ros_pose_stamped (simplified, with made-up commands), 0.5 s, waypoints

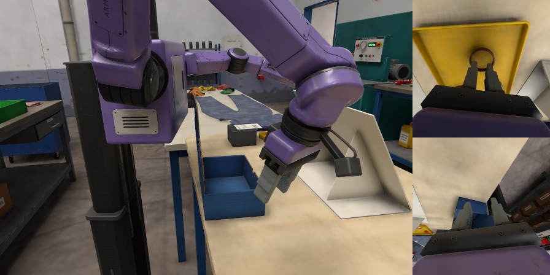R 343 -342 174, -25 28 -93, -74 -67 0, 44. L 618 404 48, -6 0 -100, 11 -99 0, 21. Base. Camera 256 -769 413, -7 95 -31, 100 6 -4
right_pose: {position: {x: 0.3426, y: -0.3416, z: 0.1738}, orientation: {x: -0.896, y: 0.399, z: 0.175, w: 0.078}}
right_gripper: {position: 0.0437}
left_pose: {position: {x: 0.6182, y: 0.4036, z: 0.0480}, orientation: {x: 0.998, y: 0.056, z: -0.028, w: 0.001}}
left_gripper: {position: 0.0209}
base: {forward: 0.0000, left: 0.0000, turn_left: 0.000}

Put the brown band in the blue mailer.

right_pose: {position: {x: 0.3424, y: -0.3418, z: 0.1738}, orientation: {x: -0.896, y: 0.400, z: 0.175, w: 0.078}}
left_pose: {position: {x: 0.6181, y: 0.4036, z: 0.0176}, orientation: {x: 0.998, y: 0.051, z: -0.028, w: 0.001}}
left_gripper: {position: 0.0748}
